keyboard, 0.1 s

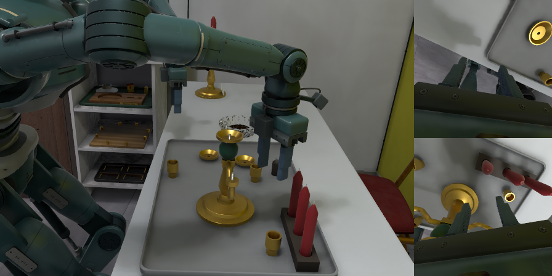R 143 369 684, 0 100 1, 53 1 -85, 48. L -79 397 1106, 0 100 0, 21 0 -98, 60. Base. Camera 519, 1 41 91, 100 -4 0

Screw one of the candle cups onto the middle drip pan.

R> f14 s17 e3
